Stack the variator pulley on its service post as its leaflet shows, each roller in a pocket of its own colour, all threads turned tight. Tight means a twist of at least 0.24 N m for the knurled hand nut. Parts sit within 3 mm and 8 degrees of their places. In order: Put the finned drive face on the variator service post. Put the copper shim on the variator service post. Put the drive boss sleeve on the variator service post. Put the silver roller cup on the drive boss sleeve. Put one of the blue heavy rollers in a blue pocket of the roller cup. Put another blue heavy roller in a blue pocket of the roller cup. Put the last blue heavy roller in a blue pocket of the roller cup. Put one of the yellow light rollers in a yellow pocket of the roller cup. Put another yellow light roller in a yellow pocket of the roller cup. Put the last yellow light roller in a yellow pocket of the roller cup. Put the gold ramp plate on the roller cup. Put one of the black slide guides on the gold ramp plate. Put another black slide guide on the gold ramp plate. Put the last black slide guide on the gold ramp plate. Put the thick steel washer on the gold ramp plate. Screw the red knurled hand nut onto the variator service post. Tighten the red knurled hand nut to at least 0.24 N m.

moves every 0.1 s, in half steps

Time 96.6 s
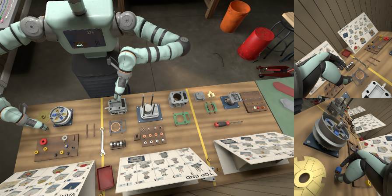C564 R355734314500600500594500465012t512522604i513557605m505537562e306642367 L471669339474597501503500600030t513482605i518439605m504440605e550639393

Rt500504500i500495500
Rt500504500i500495500
Ri500495500
Rt500504500i500495500
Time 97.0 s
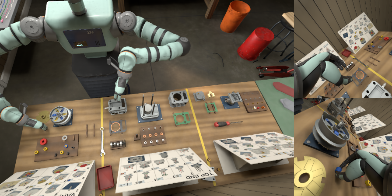C564 R355734314500600500594500465005t513526604i513552605m505537562e306642367 L471669339474597501503500600030t513482605i518439605m504440605e550639393

Rt500501500i500498500
Rt501505499i501494498
Rt501510497i502489496m500500497
R500496503t501513495i502487494
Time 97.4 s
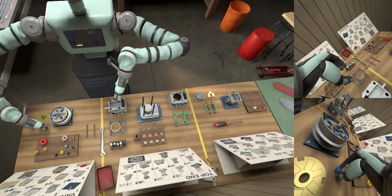C564 R355734314500600500594500465003t513527604i513549605m505537561e306642367 L471669339474597501503500600030t513482605i518439605m504440605e550639393

R502486503i502488495
R506470508t501514495i502487495m500500497
R516444518503500500500
R530424528506500498500m500500497
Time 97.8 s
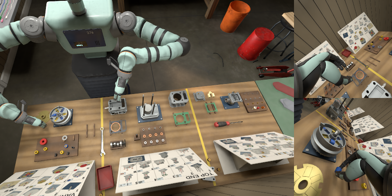C564 R358726316500600501594500465003t512527604i513549605m505537557e305637368 L471669339474597501503500600030t513482605i518439605m504440605e550639393

R541414536506500498500
R548416544508500497500
R559434555510500497500t502514496m500500498
R570458562512500496500
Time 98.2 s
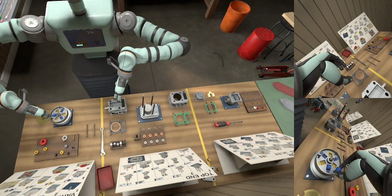C564 R369711327502600507593500464003t512528604i513549605m506537555e304625372 L471669339474597501503500600030t513482605i518439605m504440605e550639393

R567490559511500494500
R559518553509498495500m500501498
R539526536508498497500
R516522518
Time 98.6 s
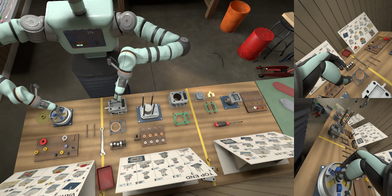C564 R380714336505599513594500465003t512528604i513549605m506538553e307625367 L471670339474597501503500600030t513482605i518439605m504440605e550640393

R506512508
hold
hold
hold
hold
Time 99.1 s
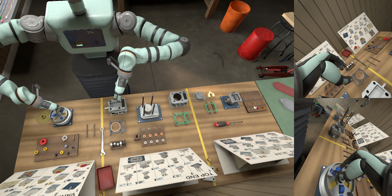C564 R380715337505599513594500465003t512528604i513549605m506538553e307625366 L471669339474597501503500600030t513482605i518439605m504440605e550639393

R500504500500502500500
R501512502
R500518503500502500500
R500518503
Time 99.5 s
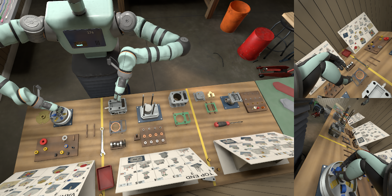C564 R380718336505599513593500464003t512528604i513549605m506538553e308627365 L471670339474597501503500600030t513482605i518439605m504440605e550639393

R501514502499502498500
R501508502
hold
hold
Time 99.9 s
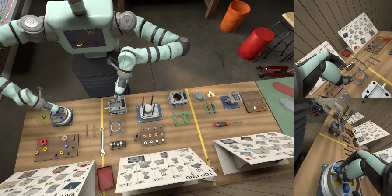C564 R380721336506599513593499463003t513528604i513549605m506538553e309628364 L471669339474597501503500600030t513482605i518439605m504440605e550639393

hold
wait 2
Rt501507498i501493498
Rt499500500i500499500
Rt500499500i500501500
